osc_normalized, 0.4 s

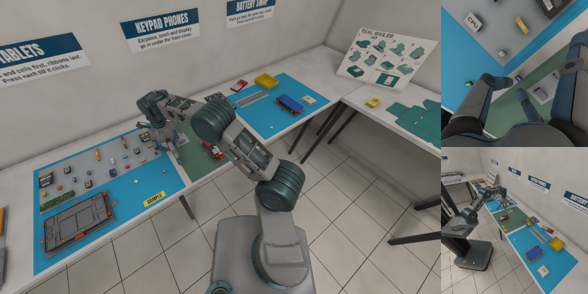R 461 472 40, 0 0 -100, 68 -73 0, 14, tips 0 -17 158, 124 0 138, 0 16 157, -124 0 138. Base. Camera 13 171 692, 59 6 -81, 11 -99 0

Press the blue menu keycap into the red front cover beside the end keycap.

[0.060, 0.042, -0.101, 0.000, -0.013, -0.057, 0.82, 0.000, 0.000, 0.000, 0.000, 0.000, 0.000, 0.000, 0.000, 0.000, 0.000, 0.000, 0.000, 0.000, 0.000, 0.000]
